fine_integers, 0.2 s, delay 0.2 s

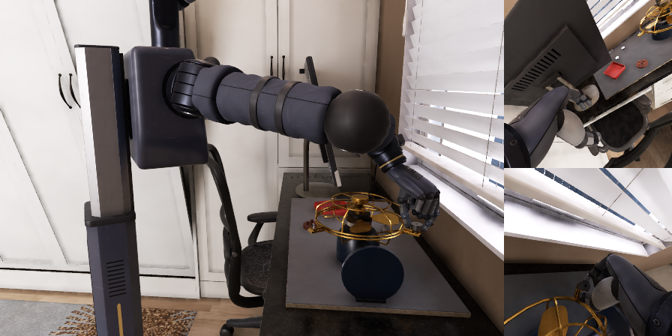R 525 -408 144, 0 0 -100, 38 -93 0, 9, tips 13 29 124, 15 62 124, 7 45 63, -10 43 56, -22 42 51. L 409 322 326, 0 0 -100, -87 49 0, 56, tips 15 -11 125, 24 -82 125, 6 -82 125, -10 -40 66, -22 -39 59. Base. Camera -117 -932 454, 41 89 -23, 91 -42 -2
52520,-40846,14356,-30794,-6015,-78,934,1313,2946,12376,1538,6242,12436,687,4519,6288,-974,4319,5575,-2193,4177,5069,40888,32151,32580,15786,-27132,-26,5629,1470,-1080,12474,2392,-8195,12550,603,-8223,12535,-970,-4016,6573,-2172,-3928,5925,0,0,0

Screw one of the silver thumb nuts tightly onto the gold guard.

52686,-40799,14410,-31241,3213,64,0,1941,4896,11767,1741,4877,11959,685,4525,6285,-981,4368,5547,-2128,4095,5149,40987,32098,32547,15781,-27121,-28,5636,1480,-1043,12473,2395,-8185,12551,602,-8208,12532,-973,-4008,6574,-2143,-3924,5901,16,0,4
